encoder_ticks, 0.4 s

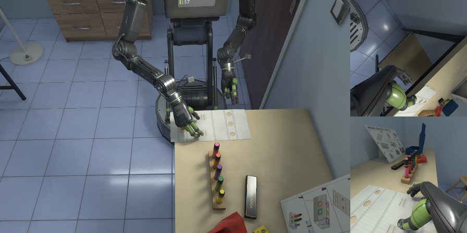R joints 34 24 -49 88 34 -43 56, 556 -17 34, 4 59 -80, 100 0 6, 72, tips 15 4 125, 24 91 126, 6 90 125, -10 40 65, -22 39 59. L joints -21 14 -27 119 145 53 36, 393 169 5, 100 -3 0, 0 -19 98, 34, tips 15 -22 124, 23 -71 125, 6 -72 125, -10 -40 66, -21 -39 60. Torso joints 424. Base. Camera 1172 -109 967, -58 0 -81, 3 100 -3
2437,2318,1496,3048,2431,1558,2688,72,15,4,125,24,91,126,6,90,125,-10,40,65,-22,39,59,1806,2210,1738,3402,3694,2651,2452,34,15,-22,124,23,-71,125,6,-72,125,-10,-40,66,-21,-39,60,424,0,0,2048

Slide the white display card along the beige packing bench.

2427,2310,1491,3013,2430,1592,2673,74,15,2,125,24,91,126,6,92,125,-10,40,66,-21,39,60,1807,2210,1738,3402,3694,2651,2452,34,15,-22,124,23,-70,125,6,-72,125,-10,-40,66,-22,-39,59,424,0,0,2048
